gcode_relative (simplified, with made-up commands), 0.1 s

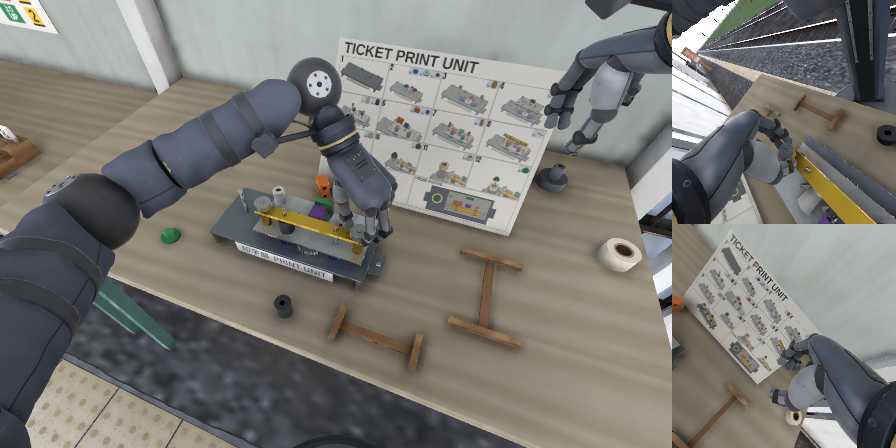R 485 -297 1135, 0 0 -100, 100 -9 0, 36, tips 15 21 125, 23 72 125, 6 73 125, -10 40 66, -21 39 59. L 465 -44 964, 0 0 -100, 71 70 0, 21, tips 16 -29 124, 24 -65 125, 6 -66 125, -10 -41 59, -22 -40 53. Base. Head 0 50. Camera 139 -12 1376, 64 1 -77, 0 -100 -1

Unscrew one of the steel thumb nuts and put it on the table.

T1 G91 G1 X0.0 Y0.0 Z0.0 A0.0 B0.0 C0.0 S36.7
T2 G91 G1 X0.2 Y0.3 Z0.3 A0.0 B0.0 C4.1 S6.5
